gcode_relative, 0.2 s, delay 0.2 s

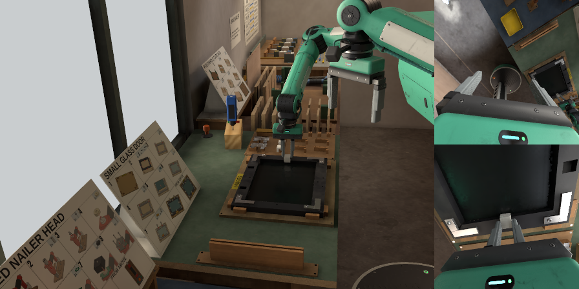R 509 -250 45, 0 -1 -100, 97 -24 0, 23. L 463 421 466, -1 0 -100, 56 -83 0, 110. Base. Camera 746 1369 821, 2 -91 -41, -100 0 -6

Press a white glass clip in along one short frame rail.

T1 G91 G1 X0.4 Y-0.1 Z2.9 A0.0 B0.0 C0.0 S0.0
